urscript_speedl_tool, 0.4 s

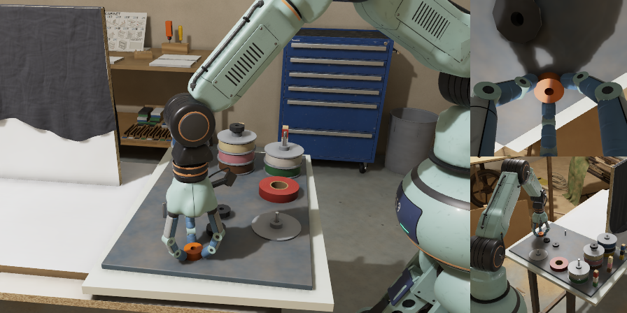R -70 471 641, 0 100 0, 20 0 -98, 31, tips 0 -23 147, 21 12 147, -21 12 147. Base. Camera 554, 1 41 91, 100 -2 0

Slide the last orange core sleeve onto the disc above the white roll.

speedl(in_tool([0.016, -0.017, -0.050, 0.00, 0.00, 0.00]), a=5)
rq_move(230)
set_thumb([0.000, 0.020, -0.011])
set_index([-0.026, -0.017, -0.016])
set_middle([0.027, -0.017, -0.016])
set_base([0.000, 0.000, 0.000])
